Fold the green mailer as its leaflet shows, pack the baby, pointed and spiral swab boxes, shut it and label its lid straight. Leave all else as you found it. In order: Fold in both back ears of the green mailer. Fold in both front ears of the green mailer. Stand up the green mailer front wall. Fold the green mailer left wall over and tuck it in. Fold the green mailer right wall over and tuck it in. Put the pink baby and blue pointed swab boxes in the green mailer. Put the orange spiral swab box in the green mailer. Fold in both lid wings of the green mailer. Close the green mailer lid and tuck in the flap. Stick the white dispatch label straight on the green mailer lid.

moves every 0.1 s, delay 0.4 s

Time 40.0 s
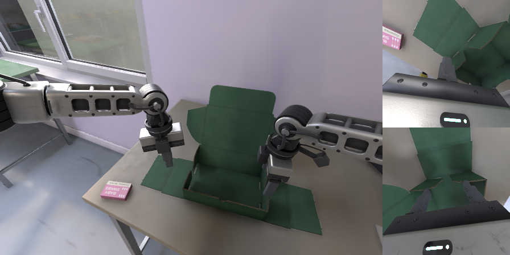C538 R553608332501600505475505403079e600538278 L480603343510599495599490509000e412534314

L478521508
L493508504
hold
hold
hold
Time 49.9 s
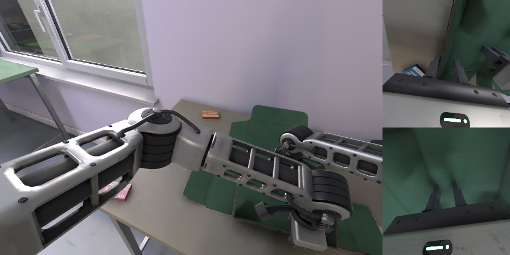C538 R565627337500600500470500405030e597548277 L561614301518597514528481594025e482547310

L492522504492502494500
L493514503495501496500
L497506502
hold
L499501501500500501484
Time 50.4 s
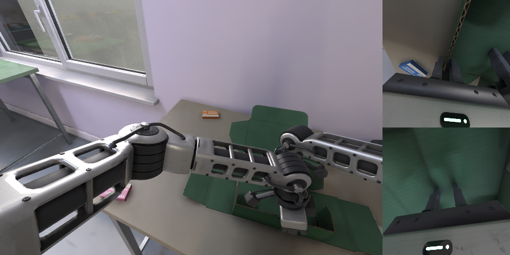C538 R565627337500600500470500405030e597548277 L564621305532594491530499595016e475556310

hold
hold
hold
hold
hold
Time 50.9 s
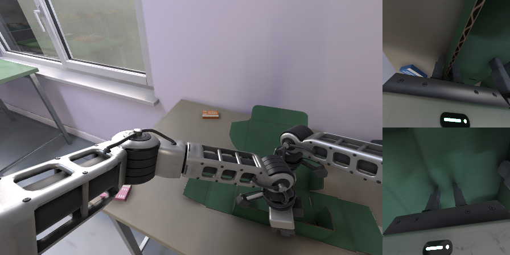C538 R565627337500600500470500405030e597548277 L562625305535593487531501595003e472559311

hold
hold
L501501499
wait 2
R501494499
R501480500500500500523
R501464504 L500501499
R500458506500500500540 L498501499
R500455508500500500531 L488500503499500500500
R499457510500499500517 L477500507499499500500
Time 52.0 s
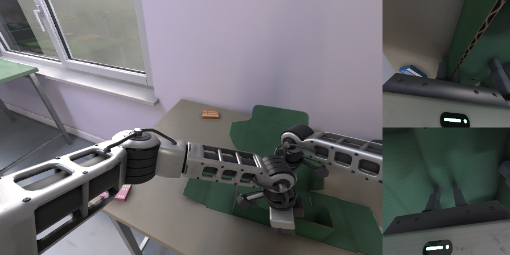C538 R565625336500600500470500405030e597547277 L562625305535593488531501595003e472558310

R495466521500497500500 L472500510
R490479529499495500500 L472501509499498500500
R492491521 L472501509499498500500
R497498507500499500500 L473500509499498500500
L473500509
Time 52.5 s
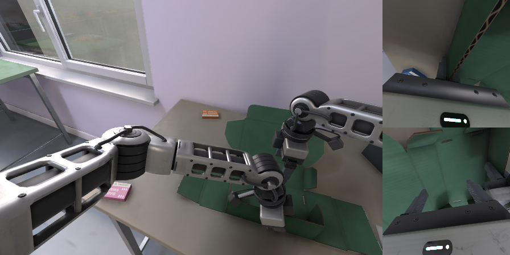C538 R565603341500600501471501404095e599537278 L555625307535593488531501595003e467558312

L473500508499499500500
L472500509499498500500
L474501508
L481505506
L490509503
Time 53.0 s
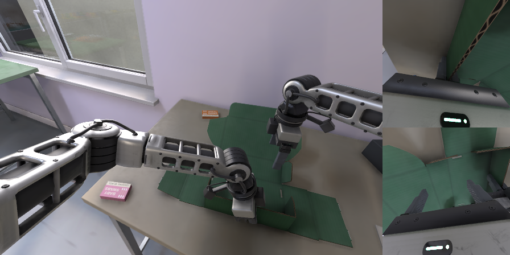C538 R562599348500600500474500403095e592535283 L540625312535593488528501596003e452557316

L495509501499499500500
hold
hold
L497509500
hold
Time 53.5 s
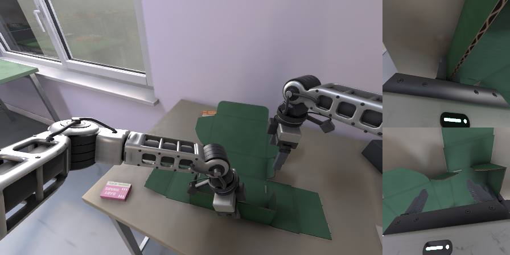C538 R562599348500600500474500403095e592535283 L531625315536593489527501596003e442557317

hold
hold
R500501502
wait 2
R500500501
hold
R501507501
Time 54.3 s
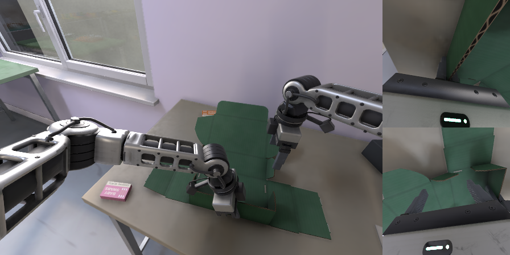C538 R562599348500600500474500403095e592535283 L531625315536593489527501596003e441557317

R502521500
R503530498500501500500
R502530496
R500521492500501500500
R497507487
R496498484
R495495481
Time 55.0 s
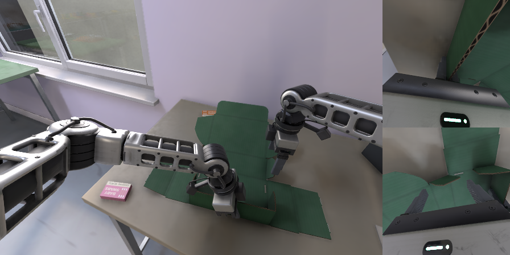C538 R563606348500600500474500403095e591539283 L531625315536593489527501596003e441557317

R494497479
R494500478
R493503478
R493506477
R494510480
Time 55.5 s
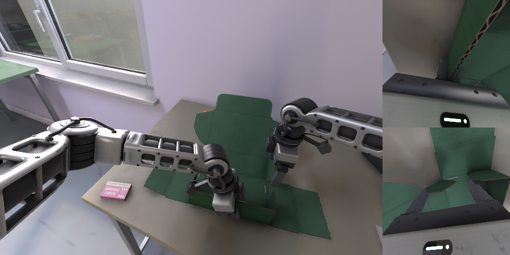C538 R562610341500600501473501404096e597540279 L531625315536593489527501596003e441557317

R496513485
R497514491497500501492
R498514494
hold
hold
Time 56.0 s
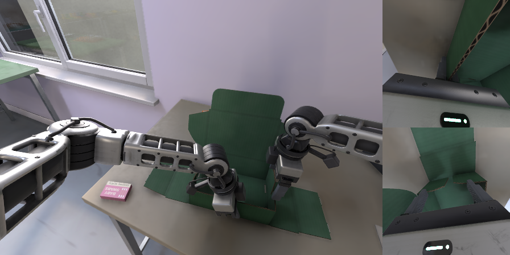C538 R559609330500600502473503404095e603539274 L531625315536593489527501596003e441557317

R499513497498500500493
hold
hold
hold
hold
